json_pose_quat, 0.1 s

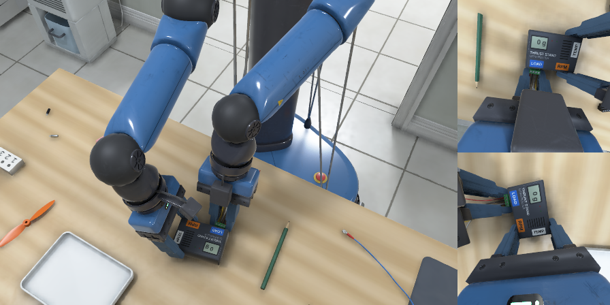R 479 -324 821, 13 30 -94, 90 -44 -2, 60. L 461 -246 819, 27 -15 -95, -49 -87 0, 20. Camera 808 -284 1519, -58 8 -81, 16 99 -1
{"right": {"position": [0.479, -0.324, 0.821], "rotation": [0.096, -0.838, -0.520, -0.138], "gripper": 0.060}, "left": {"position": [0.461, -0.246, 0.819], "rotation": [0.041, 0.956, -0.248, 0.150], "gripper": 0.020}}

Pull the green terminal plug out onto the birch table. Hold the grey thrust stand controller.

{"right": {"position": [0.484, -0.327, 0.821], "rotation": [0.085, -0.845, -0.509, -0.142], "gripper": 0.051}, "left": {"position": [0.455, -0.246, 0.818], "rotation": [0.030, 0.967, -0.205, 0.145], "gripper": 0.010}}
